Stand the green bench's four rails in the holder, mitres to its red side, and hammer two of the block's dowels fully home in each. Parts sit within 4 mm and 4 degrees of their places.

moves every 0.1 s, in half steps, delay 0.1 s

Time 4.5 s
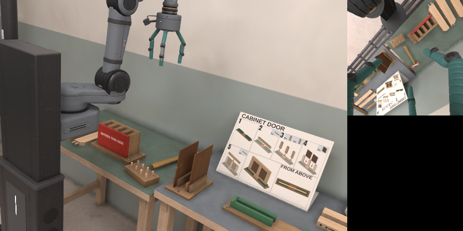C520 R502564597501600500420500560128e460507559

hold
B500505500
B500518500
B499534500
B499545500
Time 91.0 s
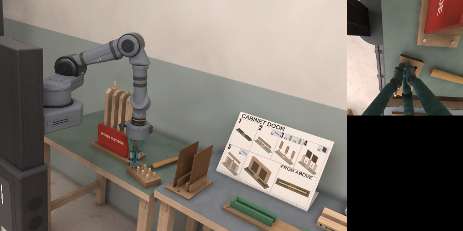C520 R483679581500600500483500599008e468548584

R500492502
R500480504
R500464506
R498448510
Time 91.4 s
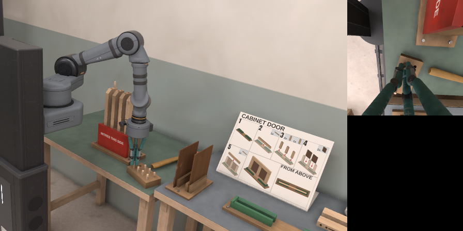C520 R483676582500600500483500599008e467546585

R489436518e469444517
R477428525500498500500
R467420531500496500500
R457418536500494502500
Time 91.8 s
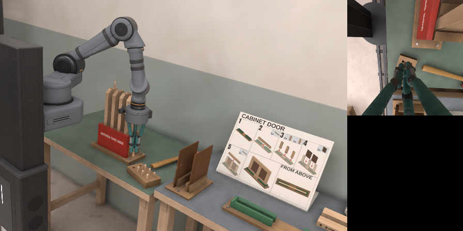C520 R480661586501600500482500598008e459534589

R455416538500494502500
R453416538500494502500
R453414538502494502500
R453414538502494502500
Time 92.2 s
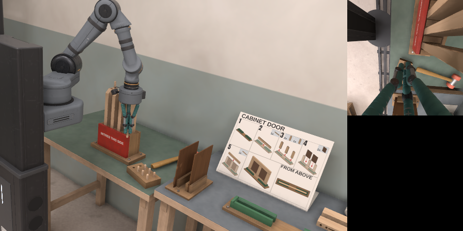C520 R470642594501600500478500597008e441519595

R453414538500494502500
R454416540500494502500
R454414540500494502500
R453414538500494502500
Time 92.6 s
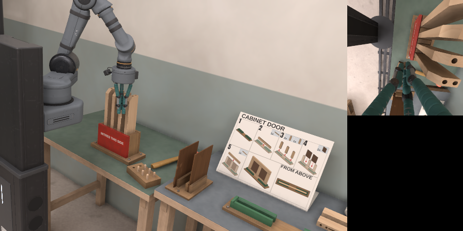C520 R460623603502600500473500596008e418510598

R453414538500492502500
R456416540500492502500
R458426546500494502500
R462438554500494502500
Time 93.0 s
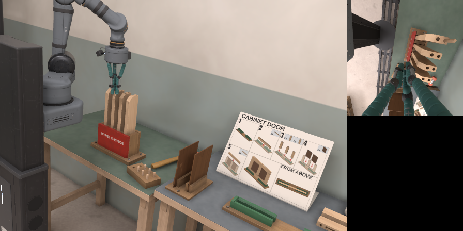C520 R450604611502600500468500595008e398507597

R473460565500492502500
R481478581500492502500
R488498589500492502500
R492512588502492500500
